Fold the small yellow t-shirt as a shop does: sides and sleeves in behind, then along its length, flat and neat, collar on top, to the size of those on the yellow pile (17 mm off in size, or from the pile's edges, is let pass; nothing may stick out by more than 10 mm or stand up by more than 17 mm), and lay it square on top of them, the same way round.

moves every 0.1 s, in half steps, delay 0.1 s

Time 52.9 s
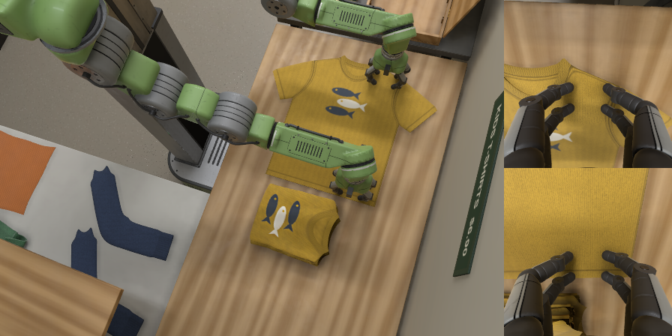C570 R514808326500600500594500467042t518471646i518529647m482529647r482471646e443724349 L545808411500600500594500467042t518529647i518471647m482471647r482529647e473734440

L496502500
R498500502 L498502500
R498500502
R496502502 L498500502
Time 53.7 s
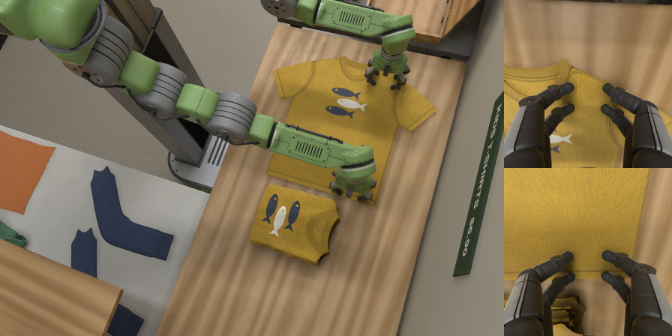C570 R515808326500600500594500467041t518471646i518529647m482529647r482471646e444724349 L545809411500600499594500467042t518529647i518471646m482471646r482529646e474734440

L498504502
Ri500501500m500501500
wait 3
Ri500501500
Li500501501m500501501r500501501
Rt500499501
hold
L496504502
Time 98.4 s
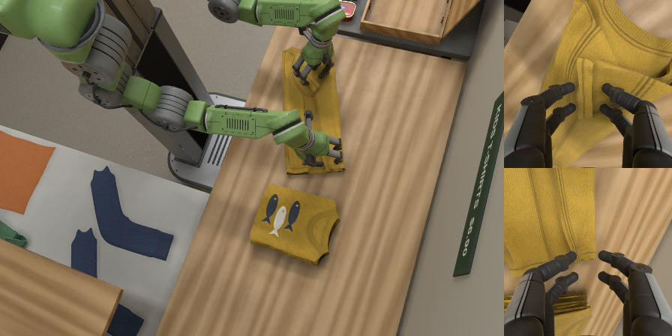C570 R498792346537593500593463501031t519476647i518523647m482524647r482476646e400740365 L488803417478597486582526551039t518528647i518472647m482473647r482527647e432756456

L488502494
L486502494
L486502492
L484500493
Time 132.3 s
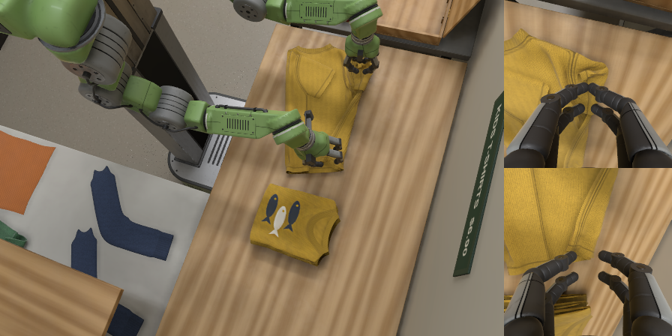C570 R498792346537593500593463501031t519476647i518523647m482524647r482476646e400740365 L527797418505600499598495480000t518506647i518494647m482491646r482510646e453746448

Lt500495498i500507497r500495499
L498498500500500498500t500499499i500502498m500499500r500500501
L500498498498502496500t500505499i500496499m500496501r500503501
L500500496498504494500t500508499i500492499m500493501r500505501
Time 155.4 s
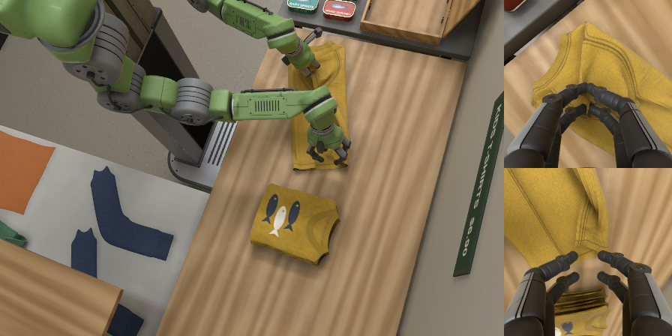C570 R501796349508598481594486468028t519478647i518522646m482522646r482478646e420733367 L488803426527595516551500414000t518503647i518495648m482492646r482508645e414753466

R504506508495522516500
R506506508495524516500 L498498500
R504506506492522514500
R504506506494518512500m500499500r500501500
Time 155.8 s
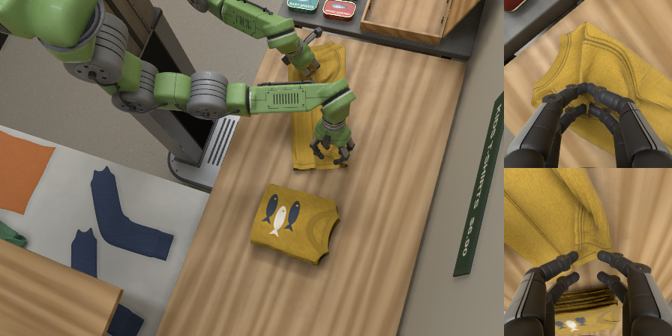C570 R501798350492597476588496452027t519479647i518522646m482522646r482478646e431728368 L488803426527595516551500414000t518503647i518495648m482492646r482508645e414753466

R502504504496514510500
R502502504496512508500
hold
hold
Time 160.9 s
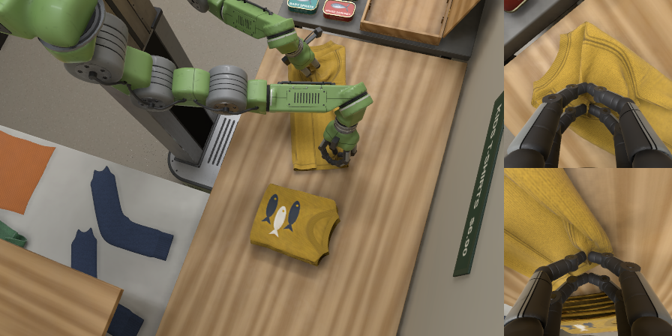C570 R503805349483595474583500444000t518492645i518507644m482505643r482495643e440725367 L488803426527595516551500414000t518503647i518495648m482492646r482508645e413753466

R498492494500492500500
R498492492500484500500
R498494490500478500500
R498496490500476500500
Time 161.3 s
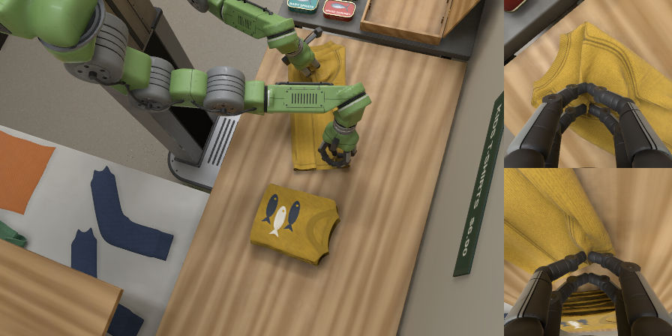C570 R503803347485595473588500453000t519492645i518507644m482505643r482495643e437726367 L488803426527595516551500414000t518503647i518495648m482492646r482508645e413753466

R498498492500480500500
R498500494500484500500
hold
hold
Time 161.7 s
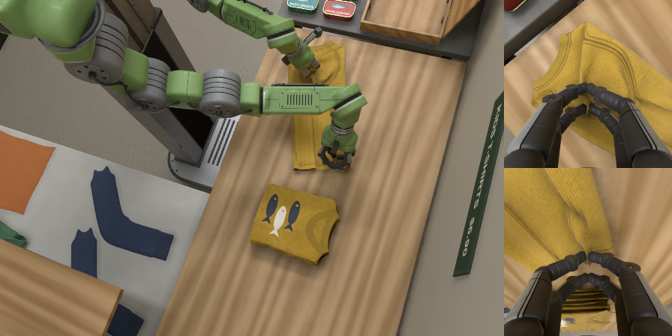C570 R503803346488595471593500463000t519492645i518507644m482505643r482495643e435728367 L488803426527595516551500414000t518503647i518495648m482492646r482508645e413753466

hold
hold
R498496500500496500500
R496496498502492500500
R494496496502488498500 L496500500
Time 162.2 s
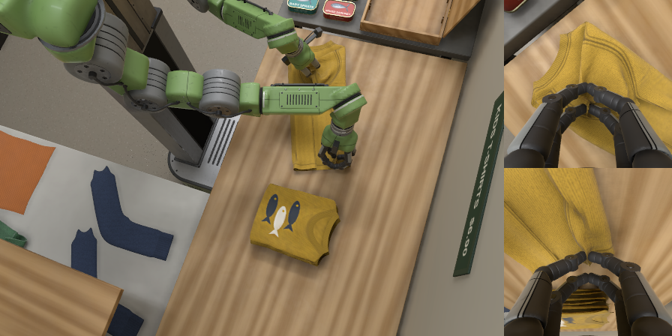C570 R503803346489595471594500466000t519492645i518507644m482505643r482495643e434728367 L488803426527595516551500414000t518503647i518495648m482492646r482508645e413753466

R492494494502486498500
R490496492502484500500 L496500500
R490496492504484500500 L496500500
R492498494504486500500 L494500500
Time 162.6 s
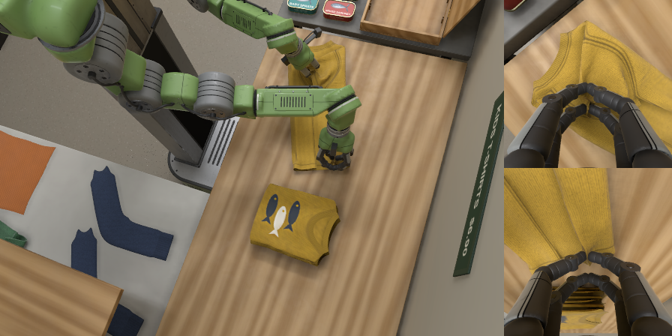C570 R502802344493596472597500477000t519492645i518507644m482505643r482495643e430730366 L487803426527595516551500414000t518503647i518495648m482492646r482508645e413753466

R494498494504486498500
R492502494502488498500 L496500500
R492504492502490500500 L496500500
R492504494504490500500 L496500500
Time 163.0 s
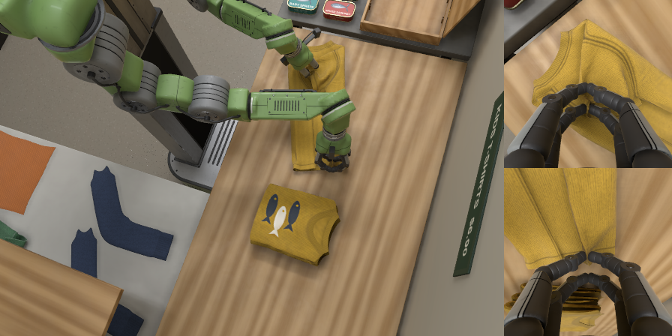C570 R501803343496596474599500486000t519492645i518507644m482505643r482495643e427732366 L487803426527595516551500414000t518503647i518495648m482492646r482508645e413753466

R494504494504492500500
R496504496502494500500 L496500500
R496504498
hold
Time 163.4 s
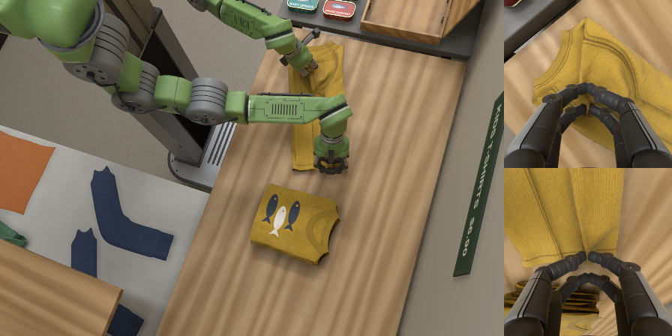C570 R500804342497597476600500490000t519492645i518507644m482505643r482495643e426733365 L486804426527595516551500414000t518503647i518495648m482492646r482508645e413753467

hold
hold
hold
hold
Lt500471481i500543466m500539473r500462474
Lt500474483i500540471m500535477r500465478
Lt500471480i500544465m500539472r500462473
Lt500470479i500545464m500540471r500461472
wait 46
Ri500466478m500469479r500531479
Rt500520489i500474484m500476486r500524486 Lt500476484i500538472m500534478r500467478
Rt500515493i500479490m500482491r500518491 Lt500491493i500518488m500517491r500483492
R498498500t500512495i500484493m500486494r500513494 Lt500505499i500499497m500501500r500499500
Rt500510495i500487494m500489495r500511495 Lt500506500i500494499m500497501r500504501
Rt500508497i500490496m500492497r500508497 Lt500505501m500497501
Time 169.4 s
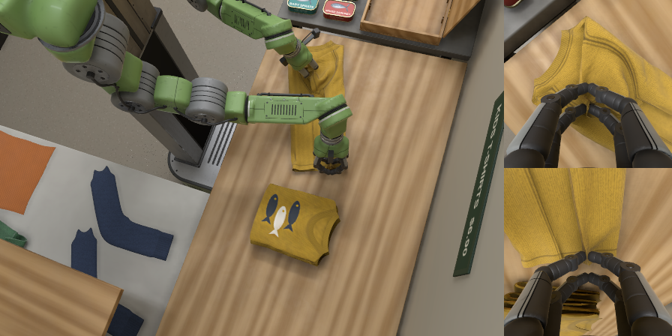C570 R500804342497597476600500490000t519491646i518507644m482505644r482495644e426733365 L486804426527595516551500414000t518508646i518493646m482491646r482509646e413753467

Rt500507497i500491497m500493497r500507497 Lm500497501r500504501
Rt500505498i500494498m500496498r500504498 Lt500504500i500496500m500496500r500504500
R498498500t500501499i500499500m500502500r500498500 Lt500503500
Rt500496501i500505502m500507502r500493502
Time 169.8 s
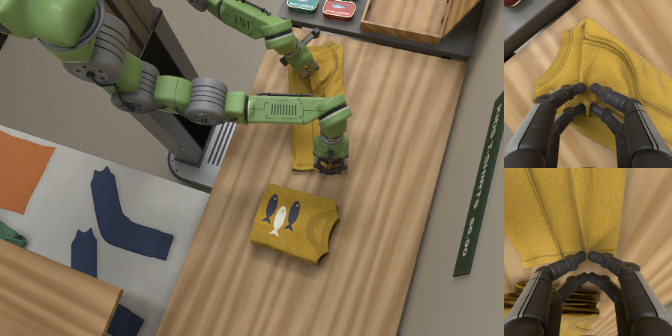C570 R500804342497597476600500490001t519491646i518507645m482506644r482494644e426733365 L486804426527595516551500414008t518512647i518488646m482488647r482513646e413753467

Rt500496501i500506502m500507502r500493502
Rt500496501i500507502 Li500499500
Ri500504500m500503501r500497501 Lt500502500i500498500m500498500r500501500
R498498500t500497500i500504500m500504501r500496501 L498498500t500503500i500497500r500502500
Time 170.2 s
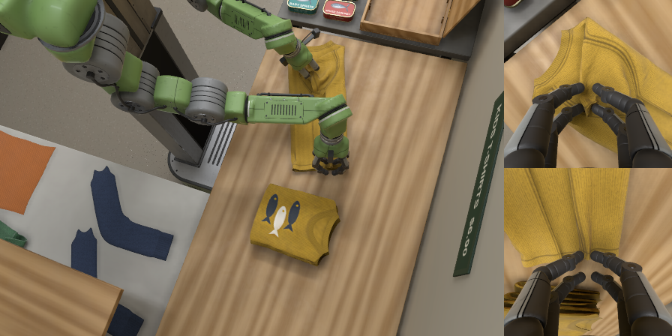C570 R500804342497597476600500490011t519486647i518513647m482513646r482487646e426733365 L486804426527595516551500414011t518514647i518487646m482486647r482514646e413753467

R498496500 Lm500498500
Rm500502500r500498500
Rm500501500r500499500 L498498500t500501500i500498500m500498500r500502500
R498496500t500497500i500503500m500503500r500497500 L498494500t500503500i500497500m500497500r500503500
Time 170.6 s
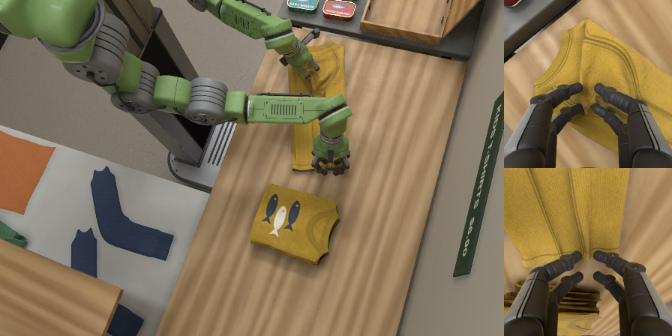C570 R500803342497597476600500490016t519484647i518516647m482516647r482484647e425733365 L486803426527595516551500414016t518516647i518484646m482484647r482516646e413753467

R498494500t500499500i500501500m500501500r500499500 L500492500t500502500i500498500m500498500r500502500
R498488500t500496500i500504500m500505500r500496500 L498488500t500504500i500496500m500496500r500504500
R498484500t500499500i500501500m500501500r500499500 L498482500t500501500i500498500m500498500r500502500
R496472500t500496500i500504500m500505500r500495500 L498470498t500503500i500496500m500496500r500504500
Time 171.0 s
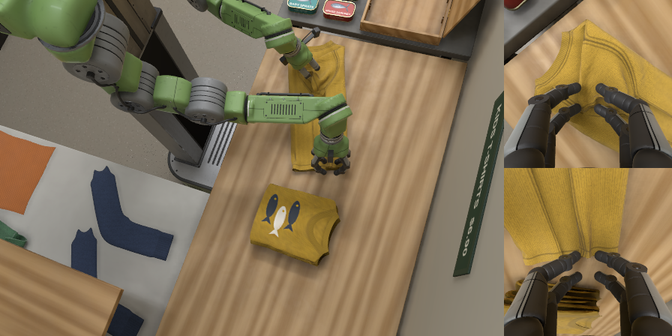C570 R500802342497597476600500490022t519481647i518519647m482519647r482481647e425732365 L486801425527595516551500414023t518520647i518481646m482481647r482519646e413753466

R496458500t500499500i500501500m500501500r500499500 L498458496i500498500m500498500r500502500
R492456500502496500500t500497500i500504500m500504500r500496500 L498458496t500503500i500497500m500497500r500503500
R490460502502494500500t500499500i500501500m500501500r500499500 L500462494500504502500e512498488
R486466502504488502500t500497500i500503500m500503500r500497500 L504466492498508504500t500502500i500498500m500498500r500502500e516500485
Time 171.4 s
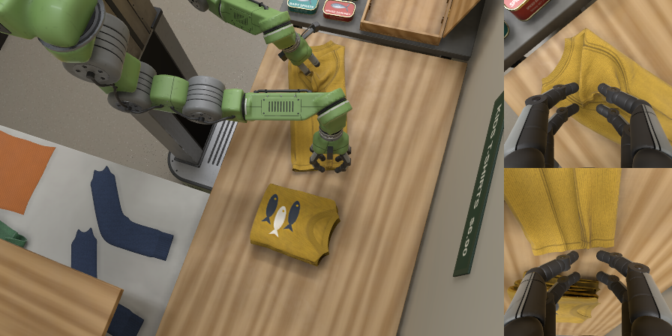C570 R499794342498597476600500492027t519478647i518522647m482522647r482478647e423730365 L486793425527595516550500414029t518522647i518478646m482478647r482522646e415752465

R486468502508482502500t500499500i500501500m500501500r500499500 L506470490498510506500m500498500r500502500
R482472501510474502500t500497500i500503500m500502500r500497500 L508472490498514506500t500502500i500498500m500498500r500502500
R478474503512468502500t500499500i500501500r500499500 L510474490496518508500
R476476503514466502500t500498500i500502500m500502500r500498500 L510478490496520510500m500499500
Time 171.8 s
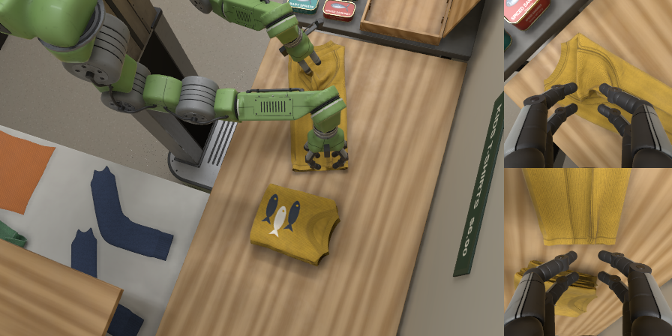C570 R496787342501598482600501508032t519476647i518524647m482524647r482476647e418730364 L488787422524596512542501409033t518525647i518476647m482476647r482524646e418751462

R478480503514466502500e484506493 L510482490496520510500t500501500i500499500m500499500r500501500
R482486503512470502500 L510488492496518508500i500499500
R486492502508476502500 L508492494496514506500
R492496502504486502500 L504496496498508504500
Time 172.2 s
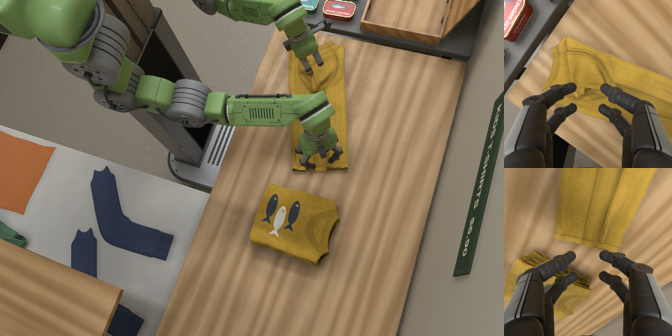C570 R492784343503600492594499533035t519475647i518525647m482525647r482475647e415731363 L490784420518598506528500404035t518526647i518475647m482475647r482525647e421749459

hold
L498498502
R496498500
hold
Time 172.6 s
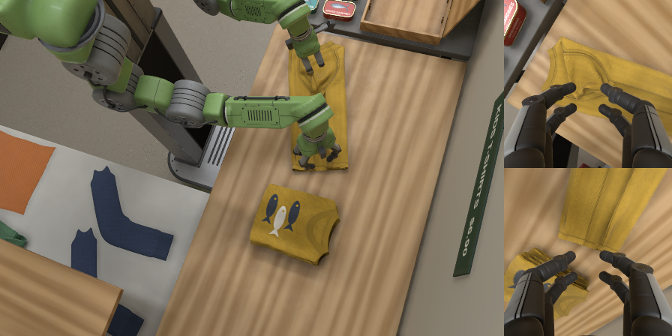C570 R491784343503600493594500535035t519475647i518525647m482525647r482475647e415731363 L491784420517598505527500404035t518526647i518474647m482475647r482525647e422749459

hold
R496500502502496500500 L502500494
R492502502502490500500 L510500488500502502500
R486504502502482502500 L517500479498504502500
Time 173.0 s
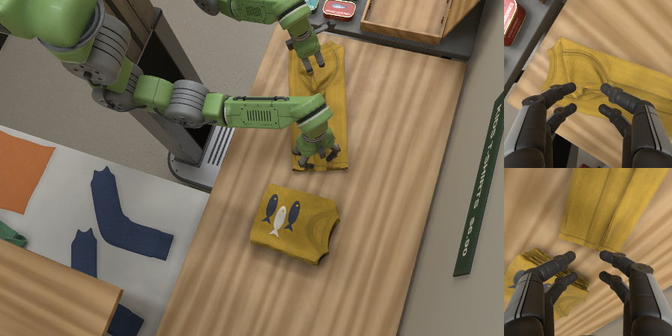C570 R491784344503600494592500538035t519475647i518525647m482525647r482475647e414731363 L492784418516599505526501403035t518526647i518474647m482475647r482525647e423749458

R480504503502476502500 L523498473498506502500
R478506505502472502500 L525500467498506504500
R476508507502468502500 L527500461498506504500
R478508507502468502500 L527502457498508504500
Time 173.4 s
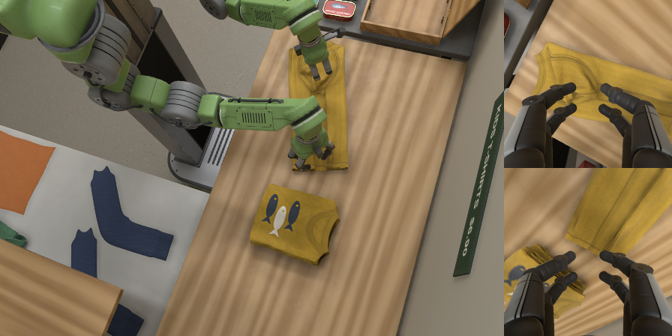C570 R486786345502600496581500559035t519475647i518525647m482525647r482475647e410733364 L498784410513599503521500402035t518526647i518474647m482475647r482525647e430748453

R478508505502468502500 L527502455498508504500
R480508505504470502500 L525502455498506504500
R480510505504470502500 L523504455498506504500
R482510505502472502500 L521504455498506502500
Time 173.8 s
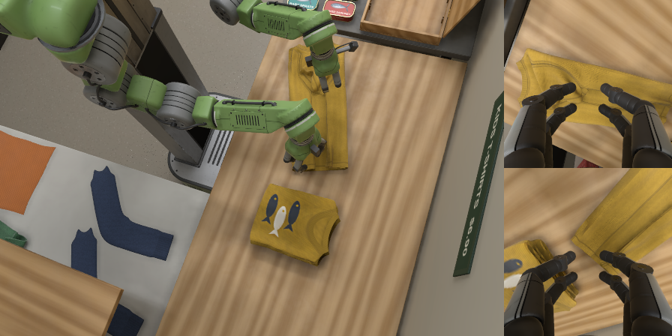C570 R482788345502600499565500576035t519475647i518525647m482525647r482475647e407734364 L504785400510599502516501401035t518526647i518474647m482475647r482525647e439746445

R482510507500472502500 L517504453498506502500
R484510507500472502500 L514504452498506502500
R488508506502472502500 L512506452498506502500
R490510506502474502500 L510506452498506504500
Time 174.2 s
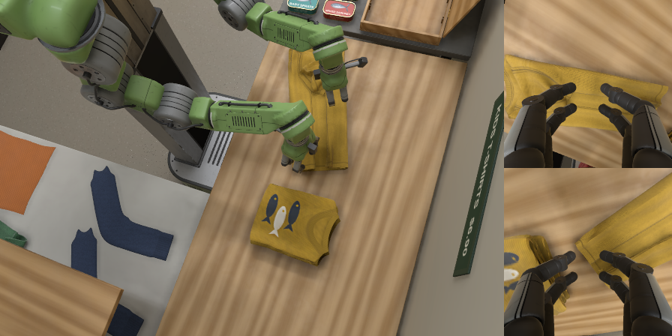C570 R479790347500600500548500588035t519475647i518525647m482525647r482475647e405736364 L507787389507600501512500401035t518526647i518474647m482474647r482525647e445743439

R490512506502476502500 L508506450498506504500t500499500
R494512504500476500500 L504506450498506502500
R496510504500476500500 L500508450498506502500
R496510506500476500500 L500510450498504502500
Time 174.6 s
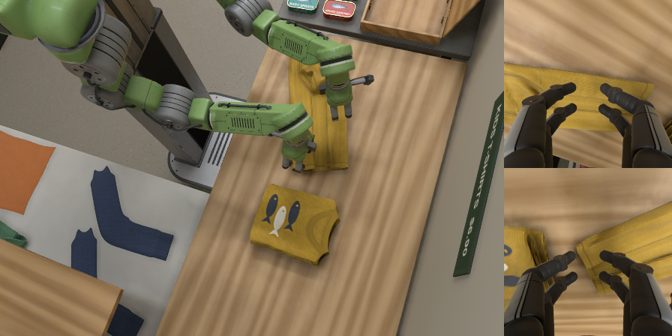C570 R478793347500600500531500595035t519475647i518525647m482525647r482475647e404738365 L508789378505600501508500400034t518525647i518474647m482474647r482525647e450740431

R496510506500476500500 L500512448498504502500
R498512506500478500500 L498516444498504502500
R498512506500480500500 L498518444498504502500
R500512506500480498500 L496520442498504502500
